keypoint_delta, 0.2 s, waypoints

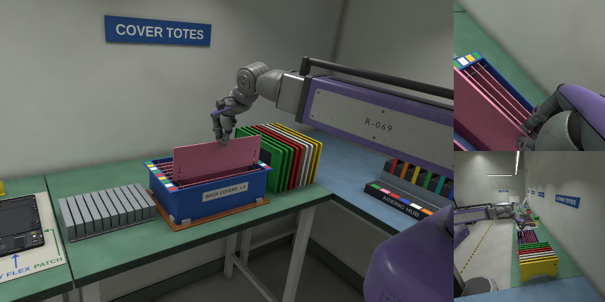R 16 322 852, 9 99 6, -58 0 82, 0, tips 15 41 122, 23 54 121, 6 54 123, -8 29 64, -17 31 57. Base. Camera 539, 3 38 92, 100 -9 0

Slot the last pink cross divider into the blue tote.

R500515500t502516492i498493498m500491496r500500499l500500501 B500500500
